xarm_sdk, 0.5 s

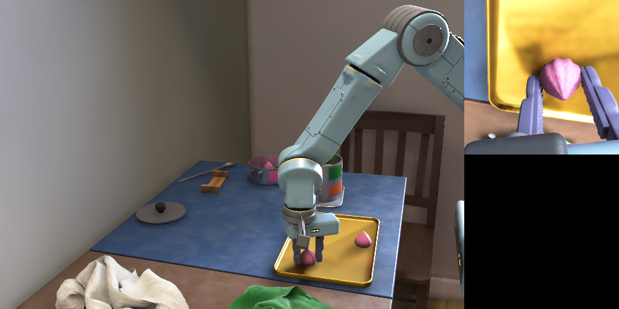R 500 278 21, 0 0 -100, -88 -48 0, 35. Camera 290 1201 566, 34 -89 -32, -94 -34 -4
arm.set_servo_cartesian([499.9, 278.1, 20.9, -180.0, 0.0, -61.4])
arm.set_gripper_position(410)

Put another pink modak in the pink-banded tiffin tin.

arm.set_servo_cartesian([508.6, 271.8, 42.4, -180.0, 0.0, -59.7])
arm.set_gripper_position(405)
